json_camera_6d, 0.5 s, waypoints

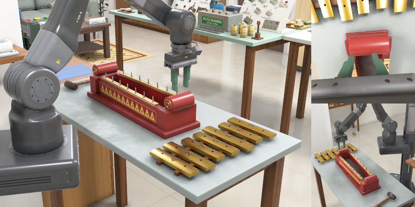R 86 -64 1476, 0 93 38, -79 23 -57, 41. Base. Camera 1441, -1 -93 -37
{"arm": {"position": [0.086, -0.064, 1.476], "rotation": [0.616, 0.293, -0.731, -0.787, 0.235, -0.570], "gripper": 0.041}, "base": [0.000, 0.000, 0.000]}

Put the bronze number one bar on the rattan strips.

{"arm": {"position": [0.201, -0.018, 1.405], "rotation": [0.633, 0.288, -0.718, -0.774, 0.244, -0.585], "gripper": 0.048}, "base": [0.000, 0.000, 0.000]}
